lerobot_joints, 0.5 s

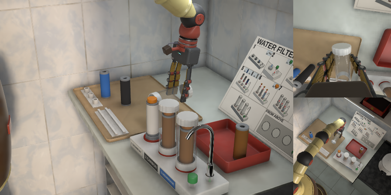R joints -18 73 15 39 5 60 -4, 751 251 893, -15 3 -99, 32 -94 -7, 53. Torso joints 426. Base. Camera 329 -956 1471, 22 88 -42, 97 -25 -1
{"j1.pos": -17.6, "j2.pos": 72.6, "j3.pos": 15.4, "j4.pos": 39.1, "j5.pos": 4.8, "j6.pos": 60.4, "j7.pos": -4.0, "grip.pos": 40, "t1.pos": 425.8, "forward.pos": 0.0, "left.pos": 0.0, "turn_left.pos": 0.0}

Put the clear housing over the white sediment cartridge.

{"j1.pos": -14.0, "j2.pos": 65.3, "j3.pos": 19.4, "j4.pos": 44.4, "j5.pos": 18.7, "j6.pos": 57.2, "j7.pos": -27.7, "grip.pos": 33, "t1.pos": 425.7, "forward.pos": 0.1, "left.pos": 0.1, "turn_left.pos": 0.0}
